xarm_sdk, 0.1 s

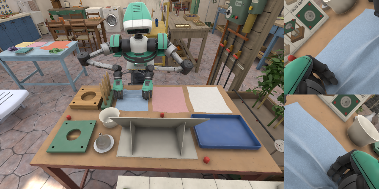R 484 -134 15, 1 -1 -100, 100 10 1, 38, tips 14 14 125, 21 69 125, 4 64 126, -12 60 122, -28 90 109. L 492 57 15, 2 1 -100, -98 20 -1, 30, tips 15 -21 125, 21 -61 125, 4 -70 126, -12 -62 122, -28 -62 109. Base. Camera 1293 76 696, -77 -4 -63, -3 100 -3
right.set_servo_cartesian([484.1, -134.0, 15.3, 179.7, 0.7, 95.6])
right.set_gripper_position(332)
right.move_thumb(14.5, 14.1, 124.7)
right.move_index(20.5, 68.9, 125.3)
right.move_middle(4.1, 64.2, 125.5)
right.move_ring(-12.1, 60.0, 122.0)
right.move_little(-28.0, 90.2, 108.9)
left.set_servo_cartesian([492.1, 56.8, 15.5, -179.2, 0.7, -101.7])
left.set_gripper_position(265)
left.move_thumb(14.9, -20.8, 124.6)
left.move_index(21.2, -61.1, 125.4)
left.move_middle(3.7, -70.3, 126.1)
left.move_ring(-12.3, -61.9, 121.8)
left.move_little(-27.7, -62.1, 109.2)
base.move(0.0, 0.0, 0.0)

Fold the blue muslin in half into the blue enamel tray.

right.set_servo_cartesian([484.0, -134.2, 13.0, 179.7, 0.7, 95.5])
right.set_gripper_position(229)
right.move_thumb(15.0, 21.0, 124.7)
right.move_index(21.1, 63.9, 125.3)
right.move_middle(4.1, 58.2, 125.6)
right.move_ring(-12.1, 54.0, 122.0)
right.move_little(-27.8, 90.3, 109.0)
left.set_servo_cartesian([491.2, 57.1, 13.0, -179.5, 0.7, -101.7])
left.set_gripper_position(76)
left.move_thumb(14.9, -27.6, 124.6)
left.move_index(21.2, -56.1, 125.4)
left.move_middle(3.7, -66.1, 125.0)
left.move_ring(-12.4, -55.9, 121.9)
left.move_little(-27.7, -57.1, 109.2)
base.move(-0.1, 0.0, 0.0)
